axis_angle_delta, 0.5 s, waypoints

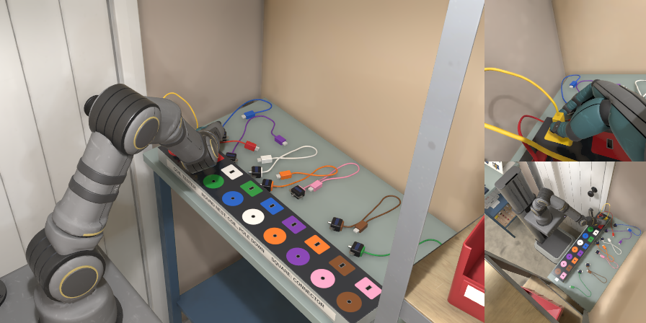R 502 257 925, 1 82 -57, 100 -1 0, 4, tips 14 28 105, 13 52 106, 5 37 56. Base. Camera -155 -722 1838, 48 59 -65, 78 -62 1

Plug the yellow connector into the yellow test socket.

position: -0.3 0.0 -0.3; rotation: -1.00 -0.03 0.06 9.8; gripper: 0.0; thumb: -0.2 1.3 -0.4; index: 0.2 -1.3 -0.4; middle: 0.0 0.1 -0.2
base: 0.0 0.0 0.0
